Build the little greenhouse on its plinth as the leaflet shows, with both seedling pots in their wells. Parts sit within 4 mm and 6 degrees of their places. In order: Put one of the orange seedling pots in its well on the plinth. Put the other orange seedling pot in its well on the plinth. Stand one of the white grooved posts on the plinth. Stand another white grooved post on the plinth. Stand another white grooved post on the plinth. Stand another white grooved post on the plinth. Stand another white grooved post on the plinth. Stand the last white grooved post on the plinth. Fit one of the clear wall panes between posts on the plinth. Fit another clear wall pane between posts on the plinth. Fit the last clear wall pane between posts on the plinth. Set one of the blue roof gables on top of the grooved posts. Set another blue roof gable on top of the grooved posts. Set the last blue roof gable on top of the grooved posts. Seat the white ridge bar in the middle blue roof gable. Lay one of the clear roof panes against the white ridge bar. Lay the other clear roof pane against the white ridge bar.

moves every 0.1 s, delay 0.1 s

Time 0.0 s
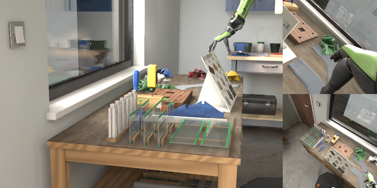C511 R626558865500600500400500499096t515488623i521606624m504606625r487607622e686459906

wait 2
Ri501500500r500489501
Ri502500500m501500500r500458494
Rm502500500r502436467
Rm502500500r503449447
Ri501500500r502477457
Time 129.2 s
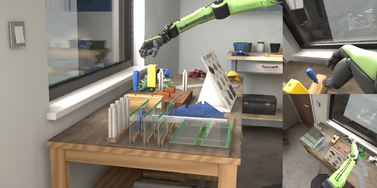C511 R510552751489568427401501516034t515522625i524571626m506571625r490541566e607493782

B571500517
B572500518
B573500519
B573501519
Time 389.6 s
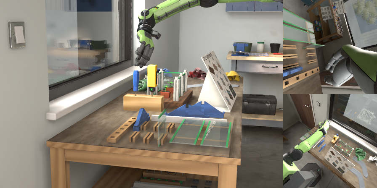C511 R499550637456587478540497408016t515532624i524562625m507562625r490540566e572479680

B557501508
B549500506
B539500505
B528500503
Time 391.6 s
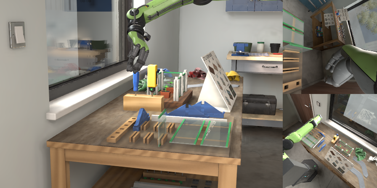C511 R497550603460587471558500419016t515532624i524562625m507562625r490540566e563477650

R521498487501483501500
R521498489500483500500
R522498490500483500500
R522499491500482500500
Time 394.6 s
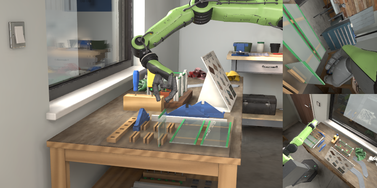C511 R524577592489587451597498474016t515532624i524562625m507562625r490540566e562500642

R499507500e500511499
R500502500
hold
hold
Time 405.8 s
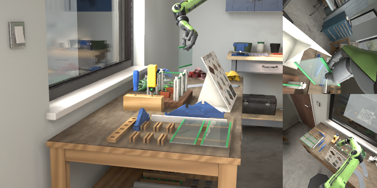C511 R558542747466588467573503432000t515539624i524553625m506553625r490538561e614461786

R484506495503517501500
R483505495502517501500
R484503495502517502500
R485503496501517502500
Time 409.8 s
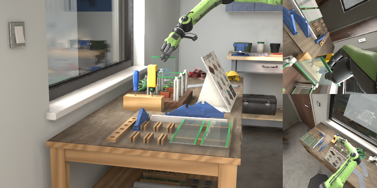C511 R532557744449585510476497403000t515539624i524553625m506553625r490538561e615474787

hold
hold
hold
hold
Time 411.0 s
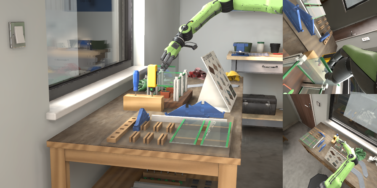C511 R532569744448585511475498403000t515539624i524553625m506553625r490538561e615486787

R499525499e500522500
R498524499e500522500
R498524499e500522500
R498522499e500522500
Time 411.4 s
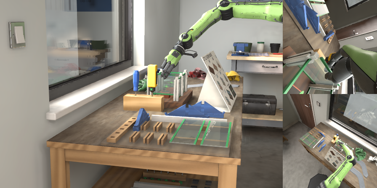C511 R533579744448585511475498403000t515539624i524553625m506553625r490538561e615496787

R498518499e500521499
R498509499e500512499
hold
hold
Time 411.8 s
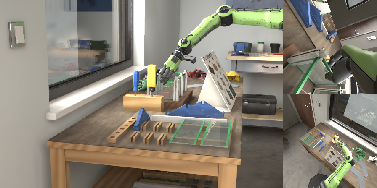C511 R532584743448585510476497403000t515539624i524553625m506553625r490538561e615502787

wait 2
R501501500t501506498i499497499m500497499r500499501
Rt500502500i500499500m500499500r500500501
Rt500499500i500501500m500501500r500501500
Rt500498500i500502500m500502500r500501499
Rt500497500i500504500m500504500
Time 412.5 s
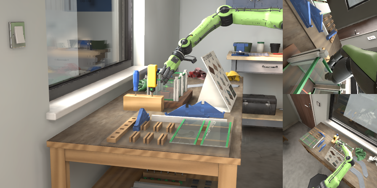C511 R532584744448585510476497403002t515537624i524554625m506554626r490539561e615502787

Rt500496500i500505500m500506500
Rt500495500i500506500m500507500r500500503
Rr500501504
Ri500503500r500501504
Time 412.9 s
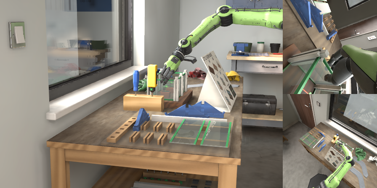C511 R532584744449585510476497403013t515533624i524560625m506561626r490539562e615502787

hold
hold
Rr500500501
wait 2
R500499500
R500495500e500496500
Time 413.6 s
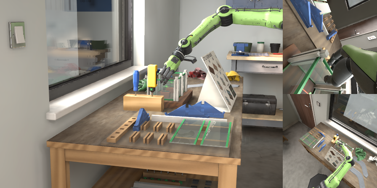C511 R532584744448585510476497403016t515531624i524562625m507563626r490540566e615502787

R500489500e500489500
R501482500e500483500
R501477500e500478500
R501472500e500476499
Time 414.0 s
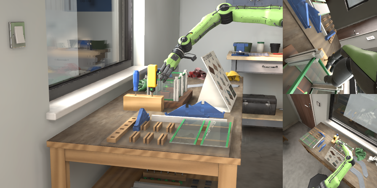C511 R532579744448585510476497403016t515531624i524562625m507563626r490540566e615495787

R501472500e500476499
R502475500e500478500
R502476501e500478500
R502475501e500478500
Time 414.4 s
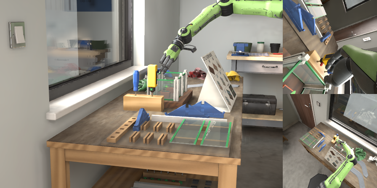C511 R532568743449585510476497403016t515531624i524562625m507563626r490540566e615485787

R502475501e500478500
R503475500e500478500
R503476500e500478500
R502477501e500478500
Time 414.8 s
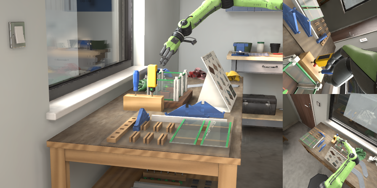C511 R532557743449585510476497403016t515531624i524562625m507563626r490540566e615474787

R502480501e500479500
R502485501e500482501
R502493500
hold
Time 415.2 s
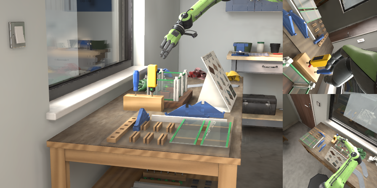C511 R532550744448585510476497403016t515531624i524562625m507563626r490540566e615468787

hold
hold
hold
hold
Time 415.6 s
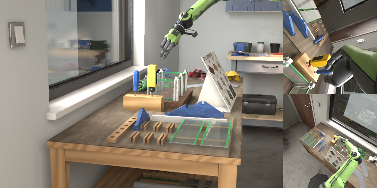C511 R532550744449585510476497403016t515531624i524562625m507563626r490540566e615468787

R500499500 B502500508
B505500525
R500500498 B508500543
R500500495 B509500554
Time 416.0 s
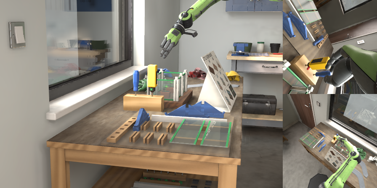C511 R532550734448585508480497402016t515531624i524562625m507563626r490540566e612468777

B510501556
B509500548
B506500530
B502500511
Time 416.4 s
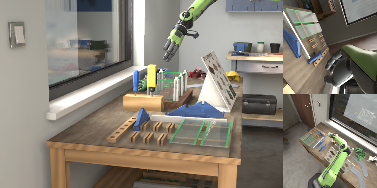C511 R534550697447585500495498400016t515531624i524562625m507563626r490540566e606467756

R500499505
hold
hold
hold
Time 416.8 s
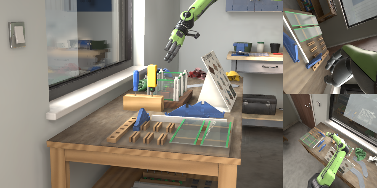C511 R534550697448585499496497400016t515531624i524562625m507563626r490540566e606468756

R505498489500502498500t500498500i499502500m500502499
R509496480500504496500t500497500i499503500
R514496472501506494500m500502500
R518497466500507493500
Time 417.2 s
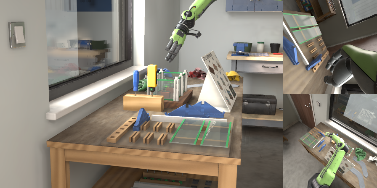C511 R536549692451587502492497400020t515529624i523564625m507564625r490540566e606463750

R523500463500508493500
R525503464500508493500
R526506467500507494500
R525507471500506494500
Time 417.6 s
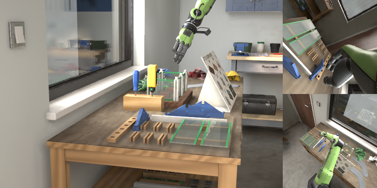C511 R545550678460591506482499402022t515528624i523565625m507565625r490540566e606457738

R520506479500504495500
R514504486500503497500
R508502493
hold
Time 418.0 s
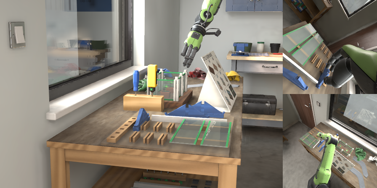C511 R554553668467594509474500403022t515528624i523565625m507565625r490540566e607454726

hold
hold
hold
R500503500e500504501
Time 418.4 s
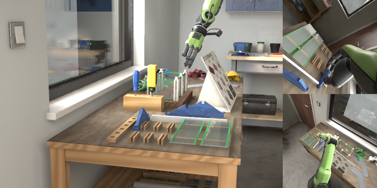C511 R555553668467594509475500403022t515528624i523565625m507565625r490540566e607454726

R500509500e500510501
R500517500e500517500
R500523500e500521499
R500527500e500524496
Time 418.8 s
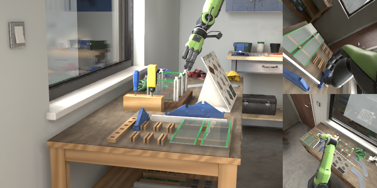C511 R555558668467594509474500403022t515528624i523565625m507565625r490540566e607461726

R500527499e500524496
R500525499499500500500e500523497
R499523500e500522500
R499523500e500522500
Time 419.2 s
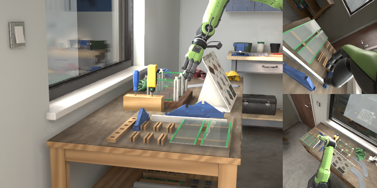C511 R555569668467594510474501404022t515528624i523565625m507565625r490540566e608471725

R499523500e500522499
R500523499e500522499
R500523499e500522500
R500523500e500522499
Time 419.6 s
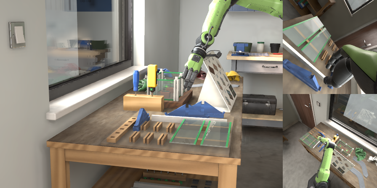C511 R555579668467594510474501404022t515528624i523565625m507565625r490540566e608481725

R500522500e500522500
R500519500e500521503
R500512500e500516504
R500505500e500507502
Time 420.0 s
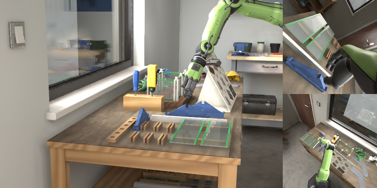C511 R555587668467594509474500403022t515528624i523565625m507565625r490540566e607488726

hold
hold
hold
hold
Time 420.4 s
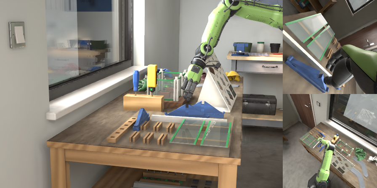C511 R554588668467594509474500403022t515528624i523565625m507565625r490540566e607490726

R500501500
R501505500e500505500
R501513500e500514500
R500521500e500520499
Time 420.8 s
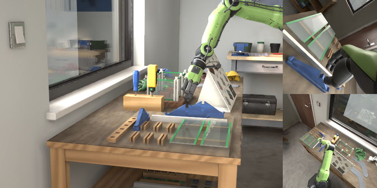C511 R555590668467594509474500403022t515528624i523565625m507565625r490540566e607491726

R499525500e500523497
R499524499e500523498
R500518499e500520501
R500509500e500511502
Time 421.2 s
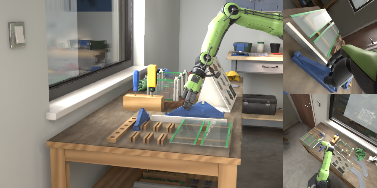C511 R554601668467594509474500403022t515528624i523565625m507565625r490540566e607502726

hold
hold
hold
R501500500
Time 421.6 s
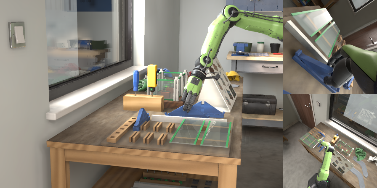C511 R554601668467594509474500403022t515528624i523565625m507565625r490540566e607503726

Rt500502500i500499500m500498500
Rt500505500i500496500m500495500
Rm500495500
Rt500505500i500496500m500495500
Rt500504500i500496500m500495500
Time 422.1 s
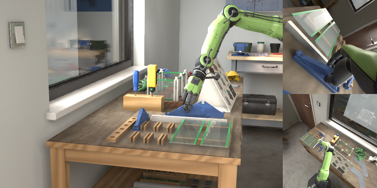C511 R555601668467594509474500403013t515533624i523561625m507560626r490540566e607503726

Rt500499500i500496500m500499500
Ri500495500
Rt501505498i500499499m499497498
Rt501512497i500499499m499495498r500501498
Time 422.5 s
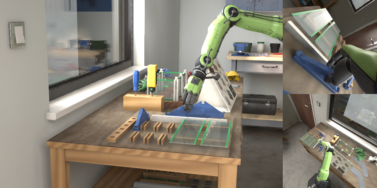C511 R555601668467594509474500403012t515531624i524558626m506559625r490540566e607503726

Rt501514497i499499499m500494498r500500497
Rt501511497i499497499
Ri499496498r500500497
Rm499493497r500500497
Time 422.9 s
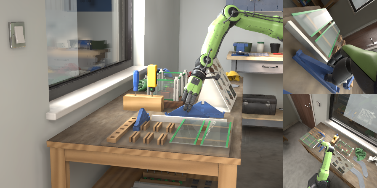C511 R555601668467594509474500403010t515534624i523559625m507559626r490540562e607503726

hold
Ri500496499r500501497
Rr500498500
Rm500495498r500499501
Rr500499501
Rr500499501
Ri499496499
hold
Rm500496498r500499501
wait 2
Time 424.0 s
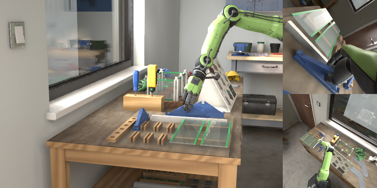C511 R555601668467594509474500403010t515534624i524559625m507559625r490537562e607503726

hold
R500499500
R500497500e500497500
R500492500e500492499
R501486500e500486499
R501481500e500482500
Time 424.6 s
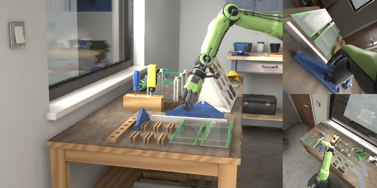C511 R554598668467594509474500403010t515534624i524559625m507559626r490537562e607500726

R501478500e500479501
R501474500e500477503
R501470500e500476506
R501471500e500476504
